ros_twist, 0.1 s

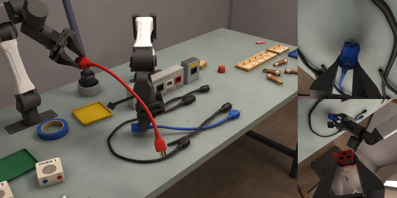R 314 -177 299, 57 59 -57, -23 79 57, 33. L 424 -23 35, 23 8 -97, -80 59 -14, 34. Camera 1220 -617 713, -68 54 -49, 63 78 -3

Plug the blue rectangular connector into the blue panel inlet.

right_twist: {linear: {x: 0.000, y: 0.001, z: 0.000}, angular: {x: 0.00, y: 0.00, z: 0.00}}
right_gripper: {position: 0.023}
left_twist: {linear: {x: -0.143, y: 0.105, z: 0.054}, angular: {x: 0.14, y: 0.16, z: -0.86}}
left_gripper: {position: 0.028}
